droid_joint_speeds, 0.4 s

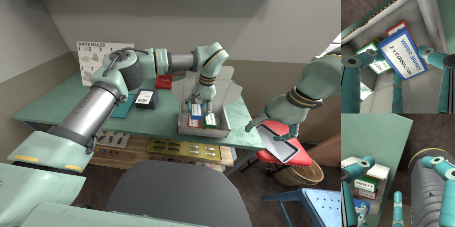R joints 112 64 -95 128 -118 113 41, 397 -300 149, 14 0 -99, -96 26 -14, 89, tips 0 -52 147, 45 26 146, -45 26 147. L joints 100 -1 -92 73 -116 110 129, 509 -83 106, 0 0 -100, 0 100 0, 54, tips 0 45 147, 25 -17 145, -25 -16 145. Torso joints 254. Base. Head 7 46. Camera 105 7 490, 69 8 -72, 12 -99 0

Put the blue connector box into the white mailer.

[0.00, 0.00, 0.00, 0.00, 0.00, 0.00, 0.00, 0.37, 0.000, 0.000, 0.000, 0.000, 0.000, 0.000, 0.000, 0.000, 0.000, -0.19, 0.03, -0.05, 0.08, -0.09, -0.16, 0.09, 0.73, 0.000, 0.029, 0.007, -0.002, -0.023, 0.006, 0.004, -0.024, 0.006, 0.000, 0.000, 0.000, 0.000, 0.00, 0.00]
